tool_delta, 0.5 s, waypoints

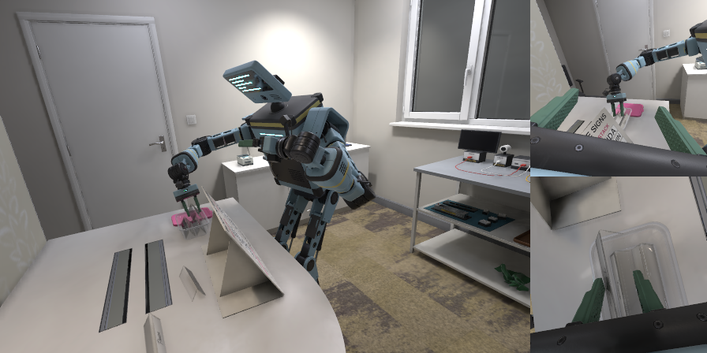R -374 481 1114, 31 89 -34, -89 16 -42, 42. L -47 157 872, -72 7 69, 66 39 65, 110. Base. Camera 580, -2 29 96, 100 8 0

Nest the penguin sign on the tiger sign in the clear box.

R469498537497499502498 L500500500500500500500 B500500500
